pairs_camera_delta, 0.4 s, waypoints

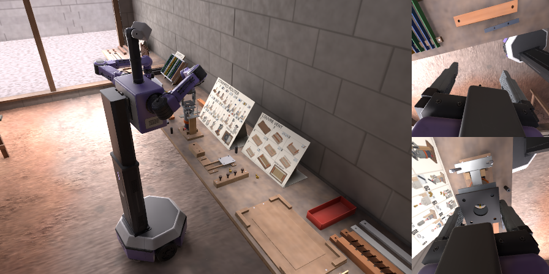R -127 -249 2089, 1 86 52, -89 24 -38, 81. L -445 -393 2305, 1 85 52, 5 52 -85, 94. Base. Camera 1131, -1 -85 -52

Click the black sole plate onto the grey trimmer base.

R: position x=+1 y=+6 z=+3 rotation rx=+0.2 ry=-0.2 rz=-0.1 grip=-10 | L: position x=+1 y=+0 z=-1 | base forward=+0 left=+0 turn_left=+0.0
